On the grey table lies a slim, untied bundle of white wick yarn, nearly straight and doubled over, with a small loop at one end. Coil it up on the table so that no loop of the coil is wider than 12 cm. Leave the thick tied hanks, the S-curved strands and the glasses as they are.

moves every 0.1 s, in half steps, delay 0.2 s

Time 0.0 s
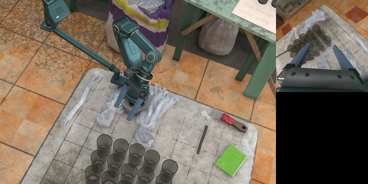C555 R526823442460574445449533580080

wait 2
R499500498
R498498494500500503500
R495498491
R492496488500500506500
R488496484499498508500
R487496479501498510500
R483496475500498513500
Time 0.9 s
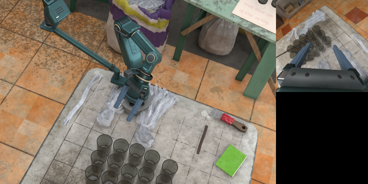C555 R526822441459573445449532580080

R478498471502498514500
R473498468503496516500
R468500466506496516500
R463502466507494518500
R457506466509494519500
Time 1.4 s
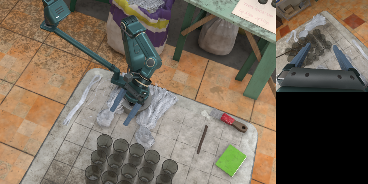C555 R522822435454570445445526579080

R450510464510494521500
R445514463514492519500
R437520467516492518500
R431526472517490517500
R428534478519490516500
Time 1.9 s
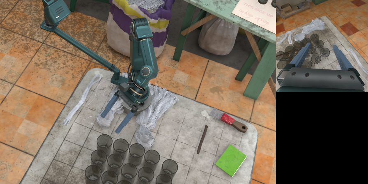C555 R512824428447567448439512578080

R422540483522488513500
R420546490523488512500
R416552498523488509500
R416558507522486504500
R418564515523486502500
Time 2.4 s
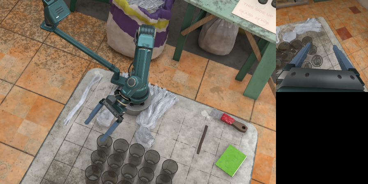C555 R496832424444569455432493573080

R420568524521486497500
R425570533520486496500
R430570539518486493500
R439568545513486491500
R444568548511488488500
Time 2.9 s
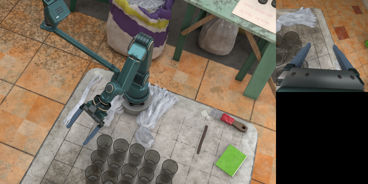C555 R480846429450577460425484564080

R452564552508488488500
R461562552505490488500
R468556552502490487500
R474552549500490487500
R478548548498492489500
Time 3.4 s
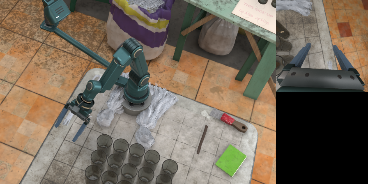C555 R470859439460582460419488557080

R485542544495494488500
R490536540496494490500
R493530535495496491500
R495526531496496493500
R495522525495496494500
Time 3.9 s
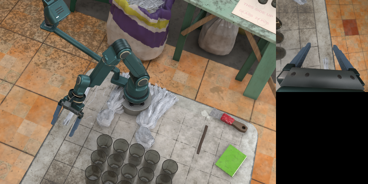C555 R467867447468584457415495553080

R499516520
R499512514497498497500
hold
R500504506499500498500
hold
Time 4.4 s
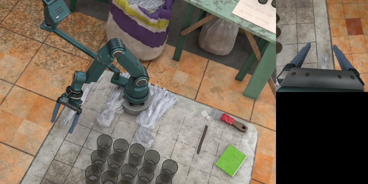C555 R467870451472584454414499551080

R500500500
hold
hold
R500514500502500499460
R501530502502500499460
R502542506502500499460
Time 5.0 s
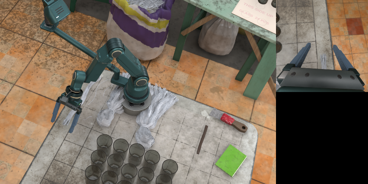C555 R467871451472584453414500551071

R504544510502500499479
R506538516
R509532519
R511520522
R511512525
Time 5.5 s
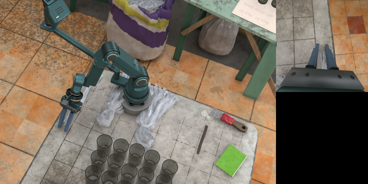C555 R468879453473584454414500551021

R511504525
R511502525
R510500523
R511500522
R507500518
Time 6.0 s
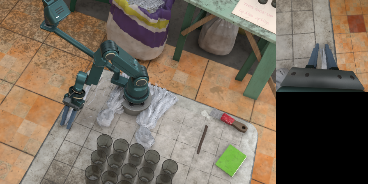C555 R470880459473585454414500551021

R505500512
hold
hold
hold
R500500500500500500479
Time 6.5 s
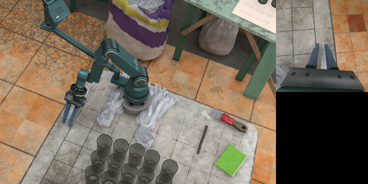C555 R471880460473585454414500551021

hold
hold
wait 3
R497482503501504502500
R497458505501508502500
R495424507504516505500
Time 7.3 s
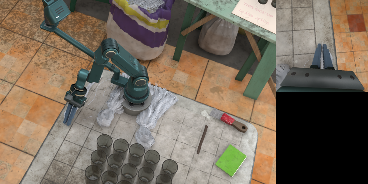C555 R471880461473585454414500552007

R495398507504520507500
R497380505505524515500
R497372505503528519500
R498372504501530523500
R500372503501530526500
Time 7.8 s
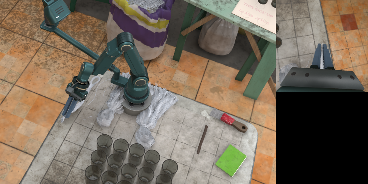C555 R470860462461584461422493562007

R500376497500526524500
R502384496499520517500
R502394496499516511500
R502390496497512505500
R503378492492510507500
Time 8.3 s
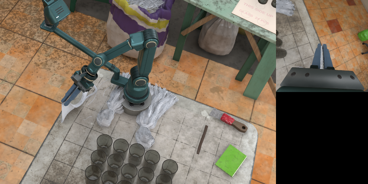C555 R470834461443576469436482575007

R504366486487508509500
R504360480484504512500
R503358473482500510500
R505356469481496506500
R504354465481494506500
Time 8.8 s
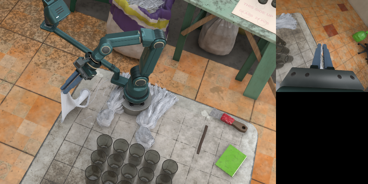C555 R470810458438570466440485578007

R506352464478494508500
R504350462475494514500
R506350461472494519500
R504352459470492523500
R506354458467492529500
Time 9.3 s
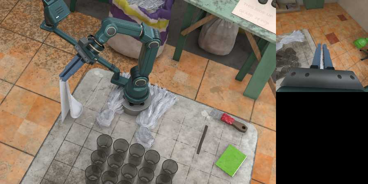C555 R471781451435561454438493578007

R506362458465490530500
R506372458465488530500
R504384459467486529500
R504394459468486527500
R506406461470486526500
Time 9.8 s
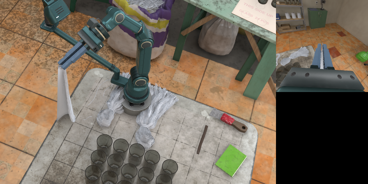C555 R473754443430536438433498575007

R506418461473488524500
R506432464477492520500
R505444466480494517500
R505458469485496513500
R504470470488496510500
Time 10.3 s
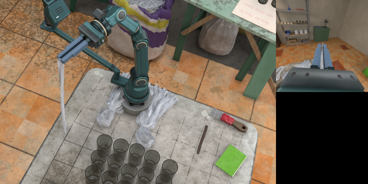C555 R474738436431513429428500570007

R503482473492496507500
R503492476
R501500480497498503500
R501502483
R502504487
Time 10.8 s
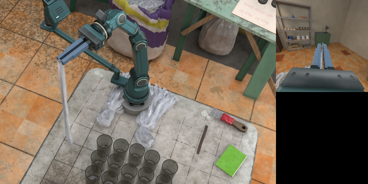C555 R474734430432506427427500568007

R501502492
hold
hold
hold
hold
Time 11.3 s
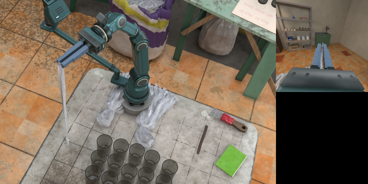C555 R474735429432505427426500568007

hold
hold
hold
hold
hold
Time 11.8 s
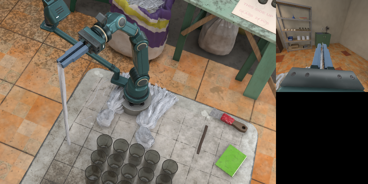C555 R474735429432505427426500568007

hold
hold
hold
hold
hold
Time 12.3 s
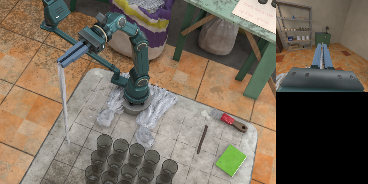C555 R474735429432505427426500568007

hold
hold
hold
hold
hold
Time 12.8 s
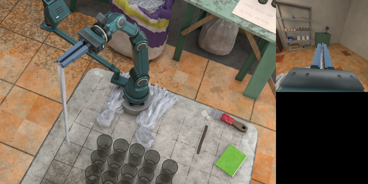C555 R474735429432505427426500568007

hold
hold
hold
R521518497506498495500
R541536499512498490500
R560552509518498484500
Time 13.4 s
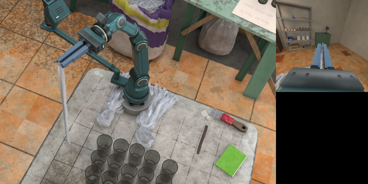C555 R475735429432506426426500568007

R565560526521500482500
R556564547523504480500
R539566564524508479500
R510566573524512479500
R482566574526516481500
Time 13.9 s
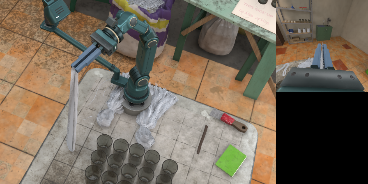C555 R486746434433523429427500568007

R454564563526518481500
R434564549525518483500
R420564524523510483500
R416564501515500484500
R420564471510492484500
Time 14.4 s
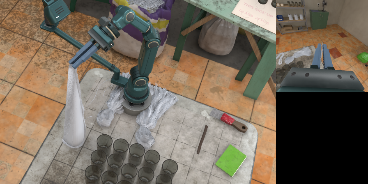C555 R476760446431544442434496575007

R433564450505486485500
R454562429505486488500
R476562417505486488500
R506562413507486486500
R532562417507486486500
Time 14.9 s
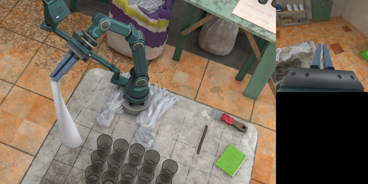C555 R465772436440553440429499570007

R557562435507484486500
R574562454507484486500
R585562482508486485500
R587562506510490484500
R580562534513496484500
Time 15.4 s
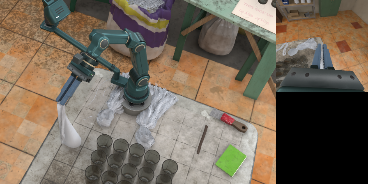C555 R475784424451561437422503563007

R565564557515500487500
R541564575519504489500
R516566586521508490500
R487564586521510490500
R463564580519510491500
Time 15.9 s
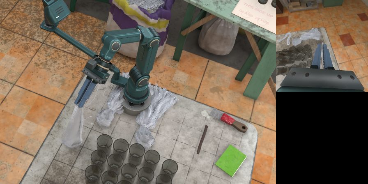C555 R487797435457571444422503563007

R440564562518508493500
R426562543513506494500
R418562515
R417560490504502499500
R428560462
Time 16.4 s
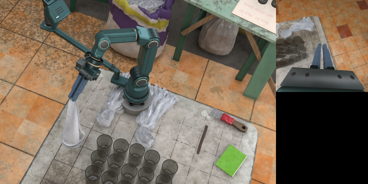C555 R476809446459578453426501567007

R442558442
R464558428498498501500
R486556420498494501500
R514558419497492500500
R535558425497492500500
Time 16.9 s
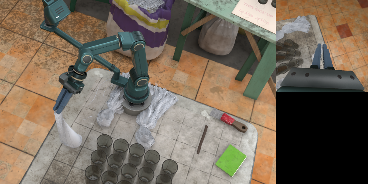C555 R465821436459579454425500567007

R557558440497492500500
R573558459499490498500
R581556483500490497500
R583558508502490496500
R576558533
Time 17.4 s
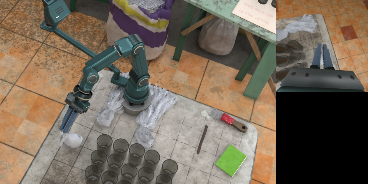C555 R476833424462578451422501562007

R564560553505494496500
R543560571507496496500
R520562581510496494500
R494562582510498494500
R472564577512498495500
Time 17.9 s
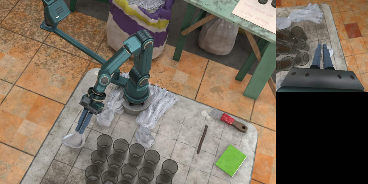C555 R487844434466580451419501559007

R450564564510496496500
R434562546
R425560517504494499500
R426560490503494500500
R440560464503494500500
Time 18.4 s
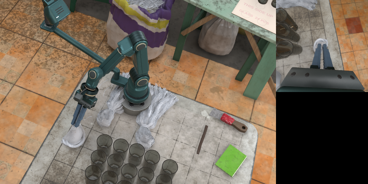C555 R477858446470584455417501556007

R461558446502492499500
R485558439503492497500
R504556441503492495500
R519550455503492495500
R524540469503494495500
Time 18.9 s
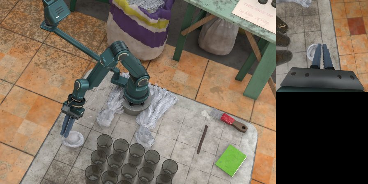C555 R471870436475586455415502552007

R518526484502496496500
hold
hold
R502502499
hold
